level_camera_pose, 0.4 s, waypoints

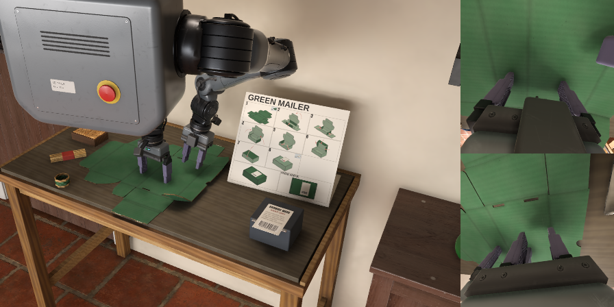R -110 862 1365, -21 98 -1, 87 18 -45, 44. L -232 898 1340, 0 100 0, 84 0 -54, 93. Base. Camera 927, 1 52 85, 100 -2 0
R473715591479598499587518455044 L442724585500600500584500446093 B500500500

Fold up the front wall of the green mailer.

R474723590492599492589504454044 L442727584500600500584500445094
